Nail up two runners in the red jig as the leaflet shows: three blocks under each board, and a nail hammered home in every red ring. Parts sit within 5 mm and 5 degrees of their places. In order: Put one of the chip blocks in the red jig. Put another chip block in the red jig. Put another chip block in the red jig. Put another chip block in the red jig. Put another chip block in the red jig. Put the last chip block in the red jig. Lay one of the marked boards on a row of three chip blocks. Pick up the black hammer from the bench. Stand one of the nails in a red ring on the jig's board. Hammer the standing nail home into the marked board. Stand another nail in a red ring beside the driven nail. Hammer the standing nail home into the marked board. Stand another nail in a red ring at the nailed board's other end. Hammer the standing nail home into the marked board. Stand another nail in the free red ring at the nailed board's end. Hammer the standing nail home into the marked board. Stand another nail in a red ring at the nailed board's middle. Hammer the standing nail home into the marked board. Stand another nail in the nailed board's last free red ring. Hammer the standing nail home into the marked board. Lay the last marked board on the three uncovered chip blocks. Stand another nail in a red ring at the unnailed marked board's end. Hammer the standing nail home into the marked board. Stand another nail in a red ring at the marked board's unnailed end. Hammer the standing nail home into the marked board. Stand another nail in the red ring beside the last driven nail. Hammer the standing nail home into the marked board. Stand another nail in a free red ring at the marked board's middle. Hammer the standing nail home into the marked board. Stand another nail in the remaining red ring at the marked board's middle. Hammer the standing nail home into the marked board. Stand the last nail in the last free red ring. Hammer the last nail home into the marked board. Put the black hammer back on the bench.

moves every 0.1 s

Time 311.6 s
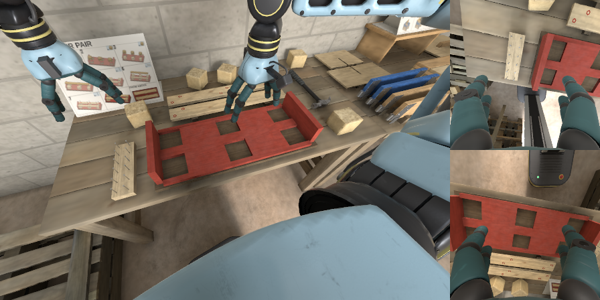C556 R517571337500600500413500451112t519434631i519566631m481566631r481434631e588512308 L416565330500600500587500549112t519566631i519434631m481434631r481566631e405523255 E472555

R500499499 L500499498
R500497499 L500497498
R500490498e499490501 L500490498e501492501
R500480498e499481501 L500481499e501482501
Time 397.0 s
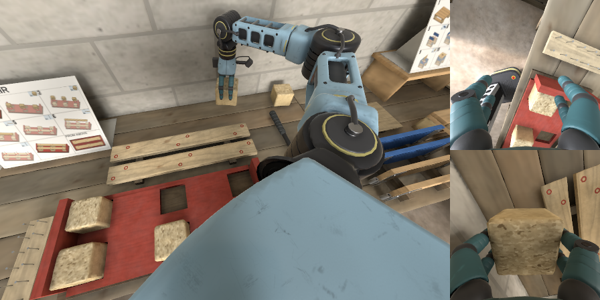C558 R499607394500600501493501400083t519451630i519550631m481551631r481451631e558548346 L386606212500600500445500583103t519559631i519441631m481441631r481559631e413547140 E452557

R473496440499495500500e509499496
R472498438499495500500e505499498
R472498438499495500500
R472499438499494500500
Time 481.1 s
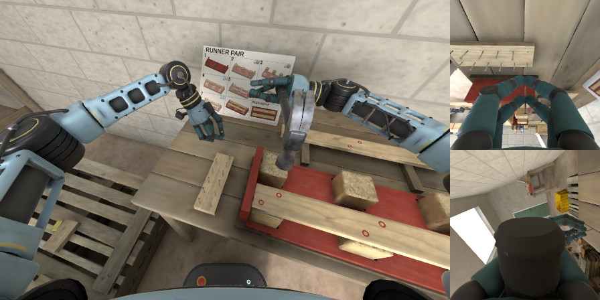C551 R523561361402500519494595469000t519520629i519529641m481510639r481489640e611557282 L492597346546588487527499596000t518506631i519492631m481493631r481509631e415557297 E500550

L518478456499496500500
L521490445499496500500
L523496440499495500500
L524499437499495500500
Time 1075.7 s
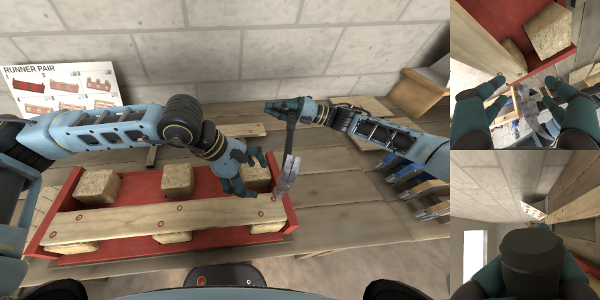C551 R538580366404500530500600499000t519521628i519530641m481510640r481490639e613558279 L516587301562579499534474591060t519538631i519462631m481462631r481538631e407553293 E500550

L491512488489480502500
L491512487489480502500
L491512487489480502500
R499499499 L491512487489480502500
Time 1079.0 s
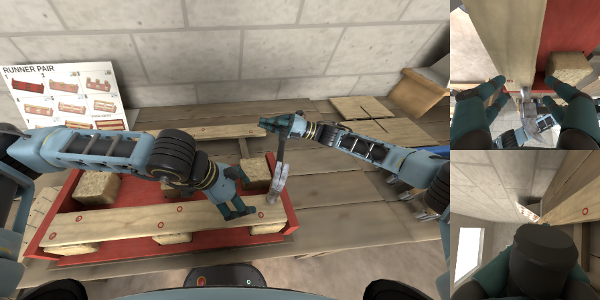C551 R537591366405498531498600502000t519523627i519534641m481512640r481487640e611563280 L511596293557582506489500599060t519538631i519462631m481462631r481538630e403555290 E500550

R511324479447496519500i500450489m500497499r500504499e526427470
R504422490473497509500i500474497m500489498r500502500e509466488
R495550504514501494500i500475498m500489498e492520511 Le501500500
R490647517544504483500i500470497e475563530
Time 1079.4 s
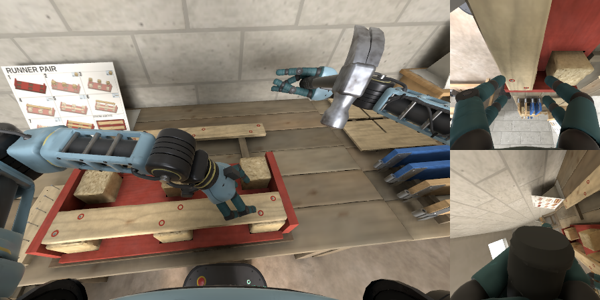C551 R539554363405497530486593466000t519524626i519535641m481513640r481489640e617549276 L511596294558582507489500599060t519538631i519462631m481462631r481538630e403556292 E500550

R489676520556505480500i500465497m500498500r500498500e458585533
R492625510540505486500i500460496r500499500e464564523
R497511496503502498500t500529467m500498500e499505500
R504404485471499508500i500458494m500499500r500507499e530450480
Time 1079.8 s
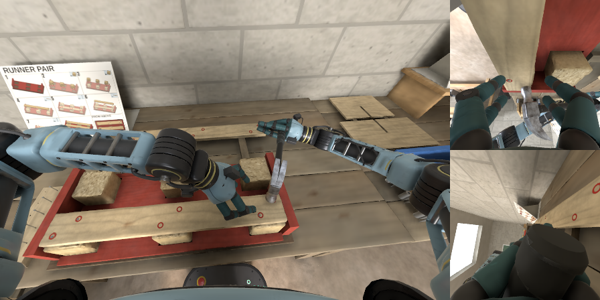C551 R536603368405496532501599515000t519525625i519537641m481510640r481480641e606569282 L511596293557582506489500599060t519538631i519462631m481462631r481538630e403555290 E500550

R509335479454497516500i500456493r500507499e538424469 Le500500500
R510323479447496519500i500453492m500501500r500504499e526426470
R504420490473497509500i500472498m500494499e509468489
R496550504513501494500i500470497m500493499e491520513
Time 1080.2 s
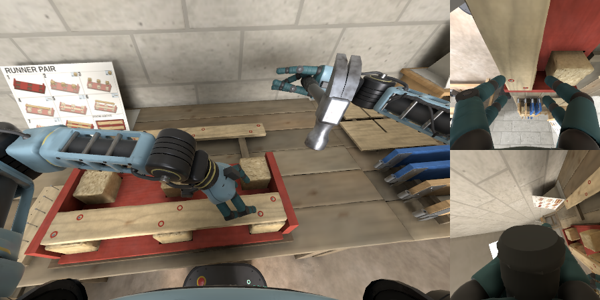C551 R539551362405496530485592464000t519524626i519535641m481516641r481489640e617546274 L511596294557582507489500599060t519538631i519462631m481462631r481538630e403555292 E500550

R491647517544504483500i500465496m500492498e475563530
R489677520556505480500i500461495m500495499e457584535
R492625510541505486500i500459495e464564523
R496510496503502498500i500459495m500494499e499505500
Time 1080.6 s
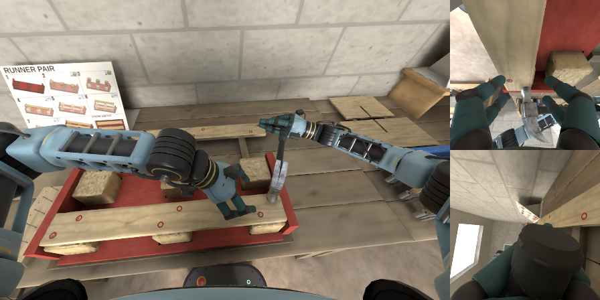C551 R536602368405496531501599516000t519526625i519538641m481511640r481487640e606569283 L511596293557582506489500599060t519538631i519462631m481462631r481538631e403555290 E500550

R504416487474499507500t500528468i500454493m500499500r500502500e528455481
R506419488475499506500i500452492r500507499
R506471496485500501500i500450491r500502500
R503508503i500447489m500493499
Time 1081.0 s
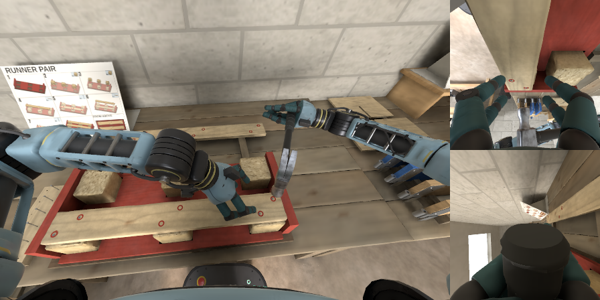C551 R538582366405500531497600492000t519525626i519536641m481515640r481490640e613558280 L511596294557582507489500599060t519538631i519462631m481462631r481538631e403555292 E500550

Ri500445487m500497500
Ri500443485m500492499
R499497497495500500500i500441484m500490498
R499496496493500500500i500441483m500491499
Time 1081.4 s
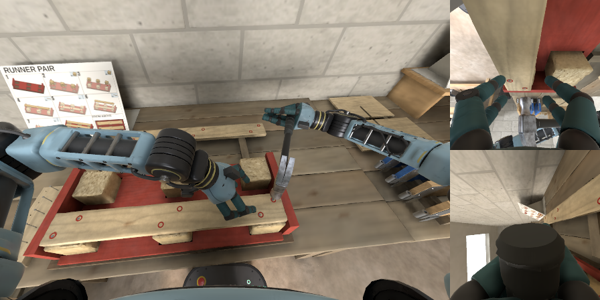C551 R538586366405500531498600493000t519524627i519534641m481518641r481489640e612560279 L511596293557582506489500599060t519538631i519462631m481462631r481538630e403555291 E500550

Ri500441482m500490498
R499498500493500500500i500441482m500487498
Ri500440481m500488498
R499498499494500500500m500488498
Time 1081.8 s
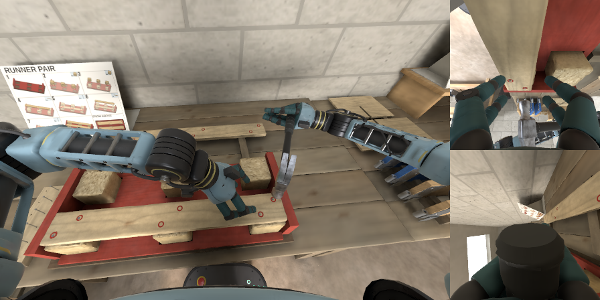C551 R538586366405501531498600490000t519523627i519533641m481516641r481489640e612559280 L511596293557582506489500599060t519538631i519462631m481462631r481538630e403555291 E500550

R499498498i500441482
Ri500441481
Rm500487497
Rm500486497
R499499499i500441481m500485497
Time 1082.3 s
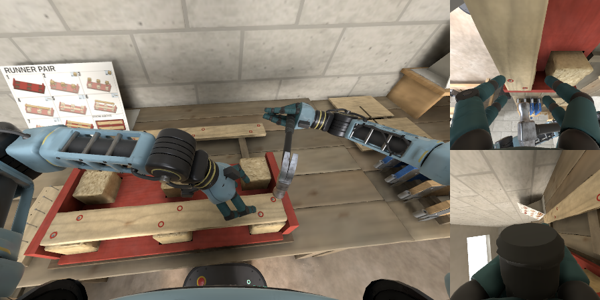C551 R538586366405501531498599490000t519523627i519532641m481512640r481489640e612559280 L511596293557582506489500599060t519538631i519462631m481462631r481538631e403555291 E500550

R499500499494500500500m500486496
Rm500485496
hold
hold
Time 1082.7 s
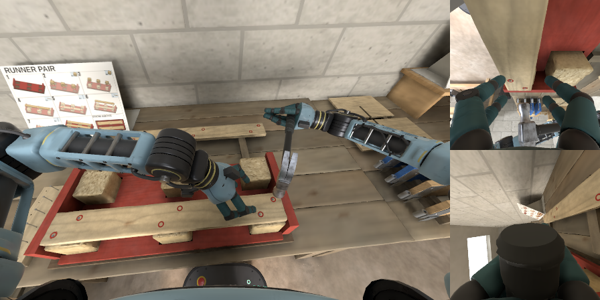C551 R539586366405501531498599489000t519523627i519532641m481508639r481489640e612559280 L511596293557582506489500599060t519538631i519462631m481462631r481538631e403555291 E500550

R491481497496497503500m500489497
R485455498494495507500t500532465
R493397504474493513500e498463505 Le500500500
R505366508458494515500e498446504
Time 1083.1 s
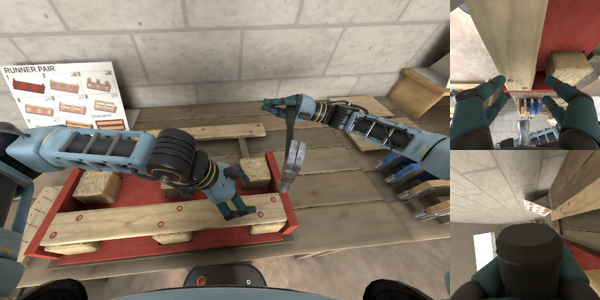C551 R536572366404496527491598484000t519522627i519532641m481509639r481490640e612556281 L511596293557582506489500599060t519538631i519462631m481462631r481538630e403555291 E500550

R502444502479497506500e500477502
R490568491518502493500e495527504
R478669485550505483500r500501500e483576511
R477681483557506482500m500501500e471587512
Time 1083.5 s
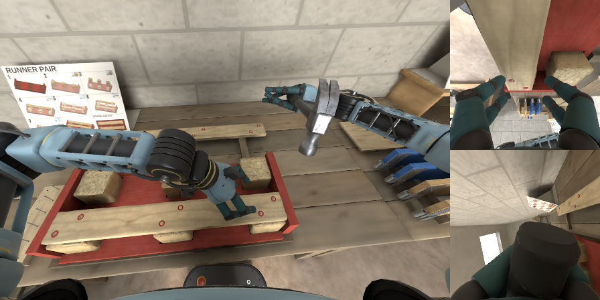C551 R534578367403496525493599489000t519523627i519532641m481500637r481487640e610558283 L511596294557582507489500599060t519538631i519462631m481462631r481538631e403555292 E500550

R491570491522503492500m500504501r500503499e490536503
R507433501476499505500i500444483m500505501e513467496
R520334509447496514500i500442482m500507502r500505499e523420491 Le500500500
R522320510443496516500i500440481m500506502r500503499e512418495
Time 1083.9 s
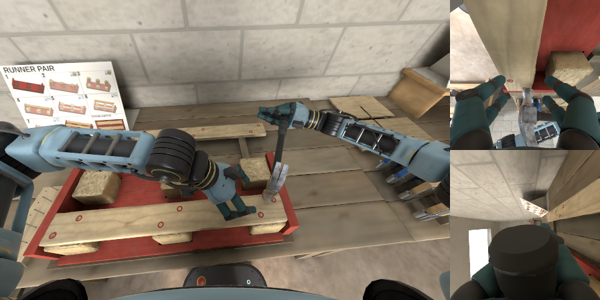C551 R534576366403496526493599488000t519522627i519531641m481517640r481489640e611557281 L511596293557582506489500599060t519538631i519462631m481462631r481538631e403555291 E500550

R508429502479498507500i500468496m500497500e504467497
R491565492523502493500i500465494m500495499e495528505
R478669486555505484500i500462494m500493499e483578510
R478679483559506483500i500457493m500496499e471587511
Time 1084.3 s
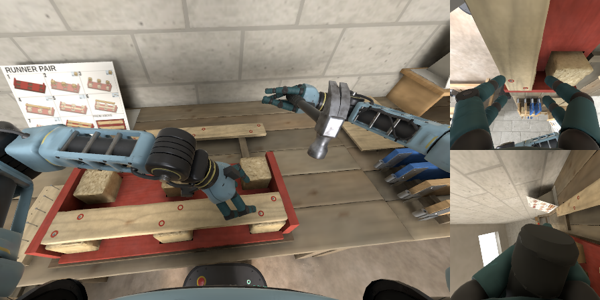C551 R534578366403495525493599492000t519525626i519536641m481512640r481490639e610558283 L511596294557582506489500599060t519538631i519462631m481462631r481538631e403555291 E500550

R490569490523503493500i500454492
R506432501478499505500i500450490
R520333510449495513500i500448489m500501500r500507499e524421490 Le500500500
R523320512444495516500i500445487r500502500e513420493
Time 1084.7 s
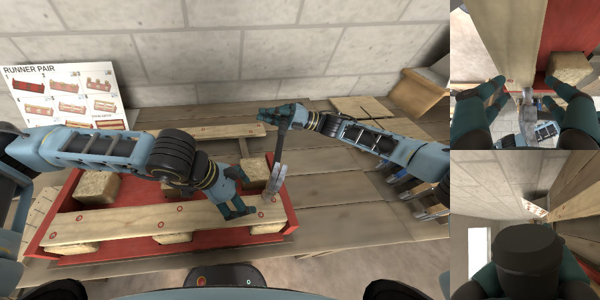C551 R533585365404496526495600499000t519524626i519535641m481517641r481489640e611558281 L511596293557582506489500599060t519538631i519462631m481462631r481538631e403555290 E500550

R508427502475498507500i500463495e505467497
R490564492518502494500i500459493m500490498e496527502
R478667485552505484500i500457493e483576509
R478678483558506483500i500452491e471587510
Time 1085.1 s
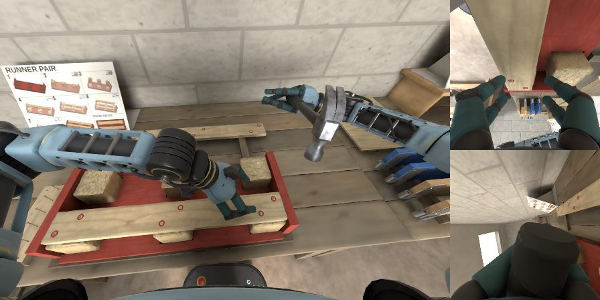C551 R534578366403495525493599492000t519525626i519536641m481510640r481489640e610558283 L511596294557582506489500599060t519538631i519462631m481462631r481538630e403555291 E500550

R491568491523504493500i500450490m500500501e490532503
R506431502478499505500i500447488
R520332511450496513500i500444487r500505499
R522318511444495516500i500443486m500501500r500504499e514420491
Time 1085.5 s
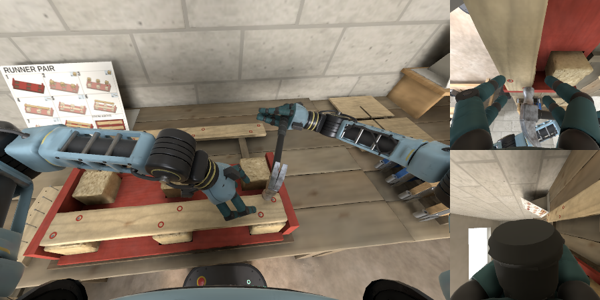C551 R534577366404495526493599491000t519523627i519533641m481521641r481488640e611558282 L511596293557582506489500599060t519538631i519462631m481462631r481538630e403555291 E500550

R508426502475498507500i500464495m500493499r500502500e505467497
R491563491519502494500i500461494m500493499r500501500e496527503
R478667485553505484500i500458493m500494499e483577510
R478679483559506483500i500453492e470588512
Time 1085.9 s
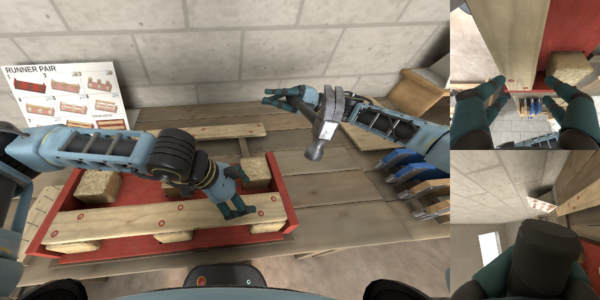C551 R534578366403495525493599492000t519525626i519536641m481512640r481489640e610558283 L511596294557582506489500599060t519538631i519462631m481462631r481538630e403555291 E500550

R491568491523503493500i500450490m500499500r500500499e490533502
R505446500481500504500i500448489m500497499r500498500e513472494
R511419502474499504500i500444487r500505499
R508462502483500501500i500443486r500505499
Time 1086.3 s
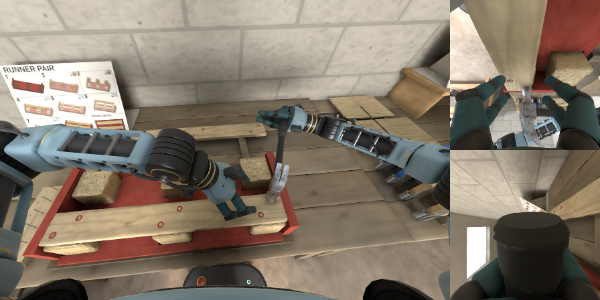C551 R534584365404496526495600497000t519525626i519535641m481516640r481487640e610560282 L511595293557582506489500599060t519538631i519462631m481462631r481538630e403554291 E500550

R503502501i500440483
R500510502m500494499
Ri500439482m500491499
Ri500440482
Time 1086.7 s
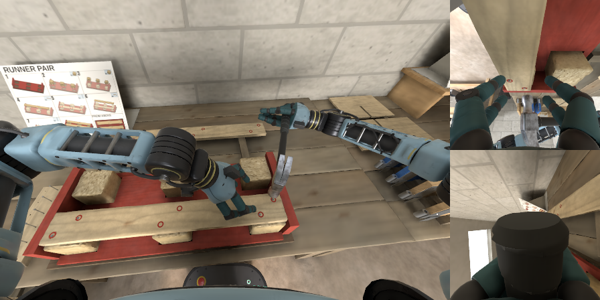C551 R534586366404498526496600494000t519524627i519534641m481516640r481490640e610560282 L511595293557582506489500599060t519538631i519462631m481462631r481538631e403554290 E500550

Ri500439481
Ri500440482m500491499 B499501500
Ri500440481 B493507498
B483517496
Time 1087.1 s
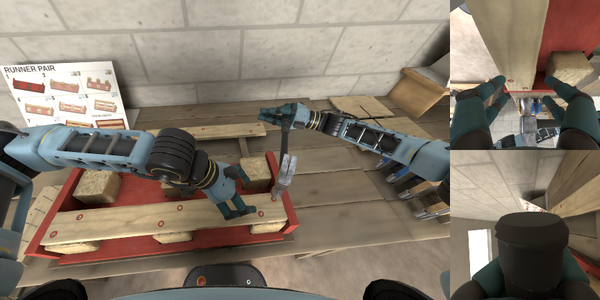C551 R534586365404497526496600494000t519523627i519533641m481517641r481490640e609560281 L511595293557582506489500599060t519538631i519462631m481462631r481538631e402554290 E500550

R497496496496500499500m500489498 B475525494
Rm500488498 B474526493
R497496496494500499500m500488498 B481519495
Rm500487497
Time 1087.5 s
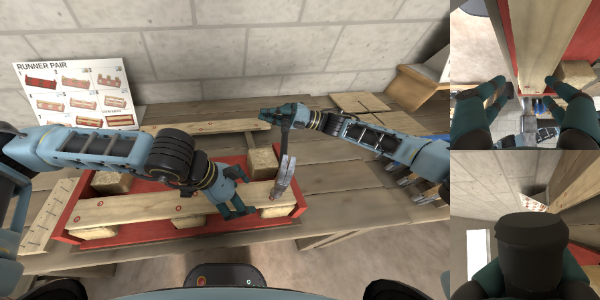C551 R535584366404498526497600495000t519523627i519533641m481516641r481490640e612560284 L511595294558581507489499599060t519538631i519462631m481462631r481538631e404555293 E500550

R505503505492500500500m500487497
R505503504493500500500m500487497
Rm500487496
R497495494495500499500m500487497
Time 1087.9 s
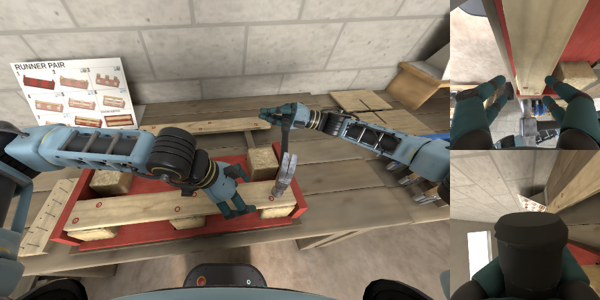C551 R534586365404498526496600492000t519523627i519533641m481510639r481490640e609560281 L511596293557582506489500599060t519538631i519462631m481462631r481538631e402554290 E500550

Rm500487496
R498498499494500499500m500487496
Rm500489497
R500499500m500490497
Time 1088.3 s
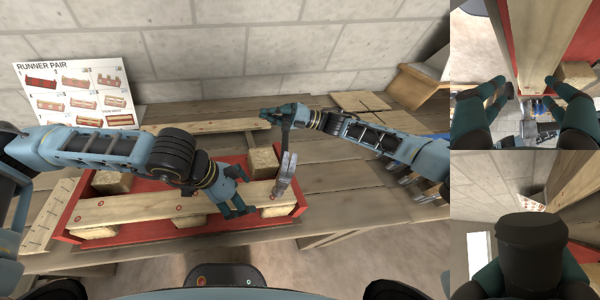C551 R534586366404499527497600491000t519523627i519533641m481505638r481490640e610560282 L511595293557582506489500599060t519538631i519462631m481462631r481538630e403554291 E500550

R499498498495500500500
Rm500491498
hold
R498497498m500492498
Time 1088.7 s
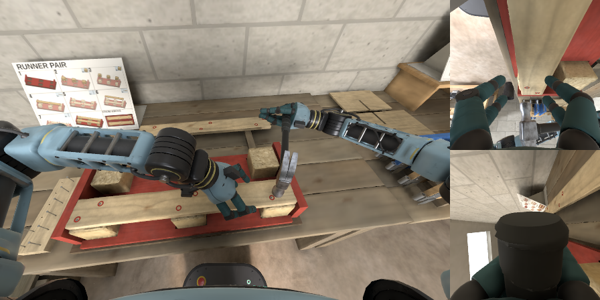C551 R534586365404499527497600491000t519523627i519533641m481507639r481490640e610560282 L511595293557582506489500599060t519538631i519462631m481462631r481538630e403554291 E500550

R496494497496500500500m500493499 L497500500500498500500
R495491495m500494499 L496501500
L497501499500498500500
R497495497m500491498
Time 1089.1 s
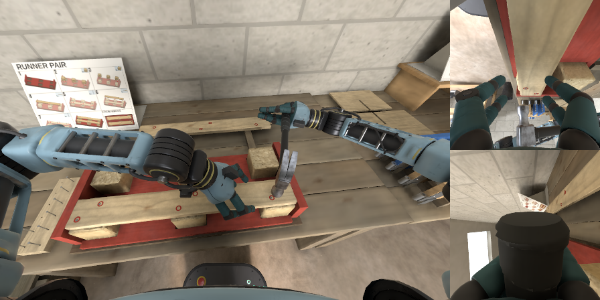C551 R533584365404499527496600491000t519523627i519533641m481513640r481490640e611559281 L510596294557582507487500599060t519538631i519462631m481462631r481538630e402555290 E500550

hold
hold
Rm500488497 L499499499
R499494498496499501500
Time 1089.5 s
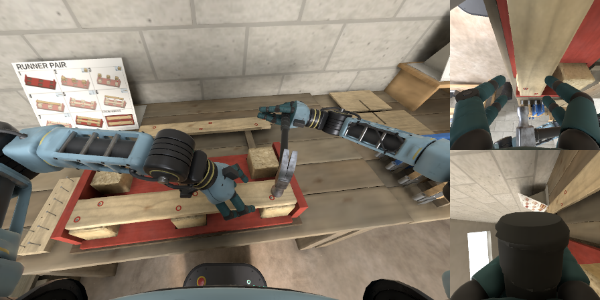C551 R533584365404499527496600491000t519523627i519533641m481513640r481490640e611559281 L510596294557582507487500599060t519538631i519462631m481462631r481538630e402555290 E500550

R498482497496499503500
R501449500487499506500m500490497
R509388506465497512500m500490498e504454497
R511385506461496511500m500489497e503452497
